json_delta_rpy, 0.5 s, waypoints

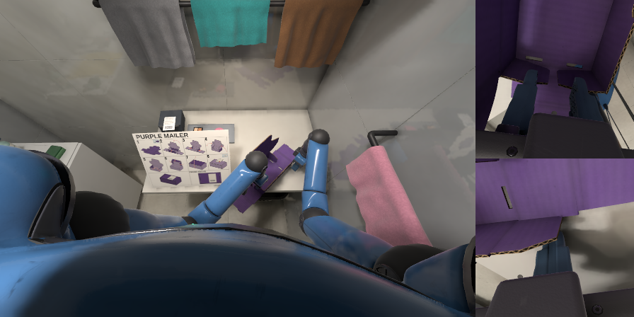R 499 -215 23, -12 13 -98, 79 -59 -17, 0. L 374 -23 68, 7 -5 -100, -59 -81 0, 37. Base. Camera 89 10 802, 47 7 -88, 15 -99 0

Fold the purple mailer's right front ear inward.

{"right": {"position": {"x": 9.0, "y": 68.7, "z": -1.4}, "rotation": {"roll": 1.3, "pitch": -0.8, "yaw": 0.0}}, "left": {"position": {"x": 0.3, "y": 1.9, "z": -12.5}, "rotation": {"roll": 0.7, "pitch": 0.3, "yaw": -0.2}, "grip": 0.40}, "base": {"forward": 0.3, "left": 0.2, "turn_left": 0.0}}
